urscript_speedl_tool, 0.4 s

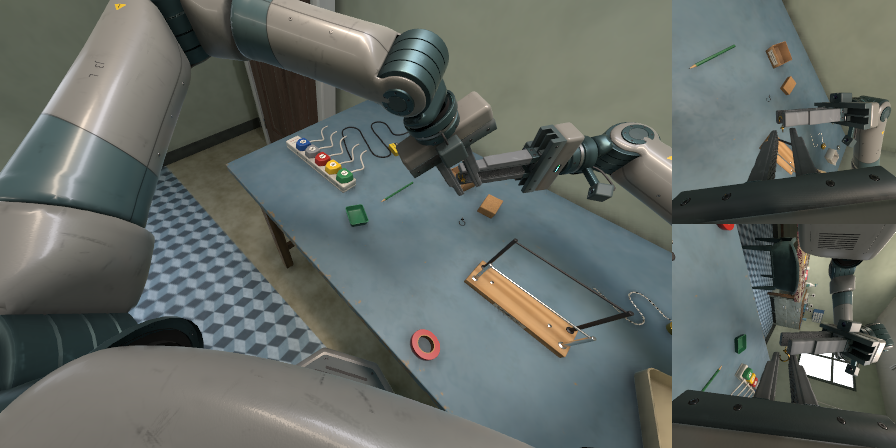R 263 321 366, -97 24 2, -24 -97 -3, 18. L 253 317 333, 64 77 9, 76 -64 10, 22. Base. Camera 551, 0 80 60, 100 0 0

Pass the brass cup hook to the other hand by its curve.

speedl(in_tool([0.000, 0.000, 0.000, 0.00, 0.00, 0.00]), a=5) # right
rq_move(231) # right
speedl(in_tool([-0.001, -0.001, 0.002, 0.00, 0.00, 0.00]), a=5) # left
rq_move(222) # left
set_base([0.000, 0.000, 0.000])
